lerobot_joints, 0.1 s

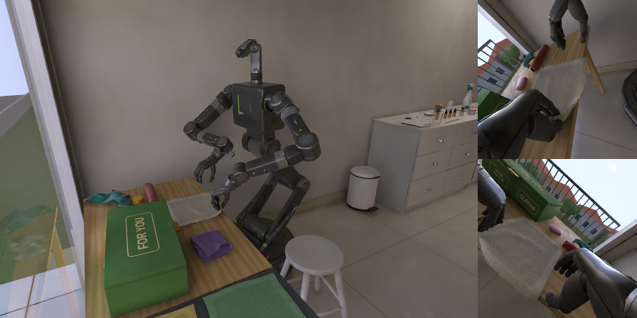R joints 53 14 -98 112 1 -97 98, 368 33 780, 19 1 -98, 98 0 19, 46, tips 15 16 124, 21 77 125, 4 78 125, -12 78 122, -28 79 109. L joints 39 63 -67 101 82 -35 -32, 403 251 739, 1 -1 -100, -54 84 -1, 0, tips 14 -45 121, 18 -56 126, 3 -54 123, -12 -49 122, -27 -51 109. Torso joints 297. Base. Camera 1001 1274 1419, -53 -77 -35, -82 57 -1
{"right_j1.pos": 53.2, "right_j2.pos": 14.1, "right_j3.pos": -98.0, "right_j4.pos": 111.5, "right_j5.pos": 1.2, "right_j6.pos": -96.8, "right_j7.pos": 98.2, "right_grip.pos": 48, "right_thumb_x.pos": 14.7, "right_thumb_y.pos": 16.4, "right_thumb_z.pos": 124.0, "right_index_x.pos": 21.2, "right_index_y.pos": 77.4, "right_index_z.pos": 125.5, "right_middle_x.pos": 4.1, "right_middle_y.pos": 77.6, "right_middle_z.pos": 125.5, "right_ring_x.pos": -12.2, "right_ring_y.pos": 77.5, "right_ring_z.pos": 121.7, "right_little_x.pos": -27.9, "right_little_y.pos": 79.5, "right_little_z.pos": 109.5, "left_j1.pos": 38.6, "left_j2.pos": 62.7, "left_j3.pos": -66.8, "left_j4.pos": 100.8, "left_j5.pos": 81.6, "left_j6.pos": -35.5, "left_j7.pos": -31.7, "left_grip.pos": 0, "left_thumb_x.pos": 14.1, "left_thumb_y.pos": -45.4, "left_thumb_z.pos": 121.3, "left_index_x.pos": 17.7, "left_index_y.pos": -55.8, "left_index_z.pos": 125.7, "left_middle_x.pos": 3.0, "left_middle_y.pos": -53.9, "left_middle_z.pos": 123.1, "left_ring_x.pos": -12.4, "left_ring_y.pos": -49.5, "left_ring_z.pos": 121.6, "left_little_x.pos": -27.4, "left_little_y.pos": -51.4, "left_little_z.pos": 109.1, "t1.pos": 297.1, "forward.pos": 0.0, "left.pos": 0.0, "turn_left.pos": 0.0}

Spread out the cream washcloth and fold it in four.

{"right_j1.pos": 51.8, "right_j2.pos": 12.2, "right_j3.pos": -104.6, "right_j4.pos": 109.4, "right_j5.pos": -9.5, "right_j6.pos": -98.1, "right_j7.pos": 102.7, "right_grip.pos": 48, "right_thumb_x.pos": 14.8, "right_thumb_y.pos": 16.2, "right_thumb_z.pos": 124.0, "right_index_x.pos": 21.2, "right_index_y.pos": 77.4, "right_index_z.pos": 125.4, "right_middle_x.pos": 4.2, "right_middle_y.pos": 77.7, "right_middle_z.pos": 125.4, "right_ring_x.pos": -12.1, "right_ring_y.pos": 77.6, "right_ring_z.pos": 121.7, "right_little_x.pos": -27.8, "right_little_y.pos": 79.7, "right_little_z.pos": 109.5, "left_j1.pos": 38.6, "left_j2.pos": 62.7, "left_j3.pos": -66.8, "left_j4.pos": 100.7, "left_j5.pos": 81.6, "left_j6.pos": -35.5, "left_j7.pos": -31.7, "left_grip.pos": 0, "left_thumb_x.pos": 18.4, "left_thumb_y.pos": -67.0, "left_thumb_z.pos": 110.0, "left_index_x.pos": 19.6, "left_index_y.pos": -37.7, "left_index_z.pos": 118.2, "left_middle_x.pos": 4.2, "left_middle_y.pos": -49.6, "left_middle_z.pos": 121.3, "left_ring_x.pos": -12.4, "left_ring_y.pos": -49.4, "left_ring_z.pos": 121.6, "left_little_x.pos": -27.3, "left_little_y.pos": -51.4, "left_little_z.pos": 109.1, "t1.pos": 297.5, "forward.pos": 0.0, "left.pos": 0.0, "turn_left.pos": 0.0}
